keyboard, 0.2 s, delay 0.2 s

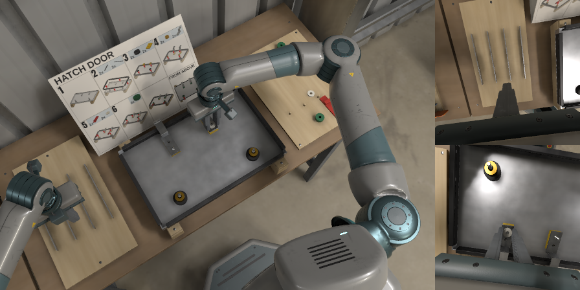R -19 1092 510, 0 100 0, -84 0 -54, 23. L -385 1033 207, 0 100 0, 85 0 53, 0. Base. Camera 1169, 0 93 37, 100 0 0

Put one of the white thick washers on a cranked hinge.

R> a1 f2 s1 x22
